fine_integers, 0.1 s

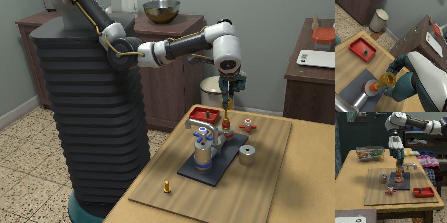R 524 -292 164, 1 -1 -100, 17 99 -1, 30, tips 15 23 125, 24 69 125, 7 68 125, -10 42 56, -22 42 51. Base. Camera 512 -1253 682, -16 85 -50, 99 15 -7
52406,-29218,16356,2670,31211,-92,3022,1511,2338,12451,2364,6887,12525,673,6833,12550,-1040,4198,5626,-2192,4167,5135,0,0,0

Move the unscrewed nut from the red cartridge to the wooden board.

53094,-25525,15455,4938,30947,-84,1519,1550,3834,12128,2256,6250,12361,640,6003,12269,-1058,4216,5588,-2151,4168,5140,-12,-18,-3
